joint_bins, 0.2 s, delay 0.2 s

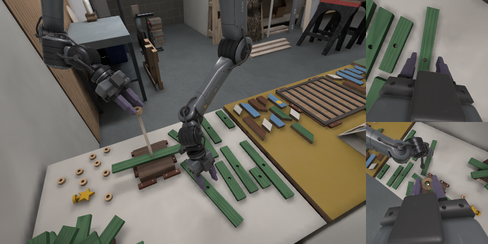R joints 4 33 -46 124 -54 -38 36, 258 32 348, 10 69 -72, 99 -14 0, 29. L joints -14 14 -31 77 42 -49 55, 311 301 70, 29 41 -86, 82 -57 0, 52. Torso joints 682. Base. Camera 610 333 696, -66 -26 -70, -31 95 -6

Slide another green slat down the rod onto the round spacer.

128 128 128 128 128 128 128 0 128 128 128 128 128 128 128 142 128 128 128 128
